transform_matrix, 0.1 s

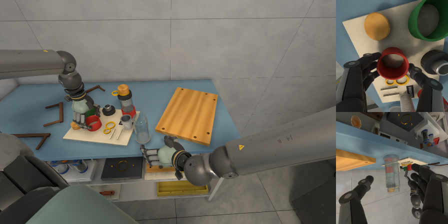R 398 251 891, 32 80 -50, -93 37 0, 87, tips 0 -53 145, 23 51 147, 0 51 147, -23 51 147. L 379 627 853, 0 1 -100, 100 9 0, 65, tips 0 44 145, 23 -33 147, 0 -39 146, -23 -32 147. Base. Camera 126 45 1385, 64 36 -68, 49 -87 0
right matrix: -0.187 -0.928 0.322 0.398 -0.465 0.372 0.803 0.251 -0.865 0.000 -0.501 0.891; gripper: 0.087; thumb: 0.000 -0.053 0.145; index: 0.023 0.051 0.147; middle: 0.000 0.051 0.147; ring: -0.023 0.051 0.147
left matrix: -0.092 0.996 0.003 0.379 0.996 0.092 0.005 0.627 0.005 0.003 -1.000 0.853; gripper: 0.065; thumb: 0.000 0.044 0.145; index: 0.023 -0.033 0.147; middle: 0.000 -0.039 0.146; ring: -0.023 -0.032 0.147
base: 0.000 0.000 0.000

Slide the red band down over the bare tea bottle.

left matrix: -0.092 0.996 0.003 0.379 0.996 0.092 0.005 0.627 0.005 0.003 -1.000 0.861; gripper: 0.050; thumb: 0.000 0.009 0.136; index: 0.023 -0.014 0.143; middle: 0.000 -0.021 0.143; ring: -0.023 -0.013 0.142
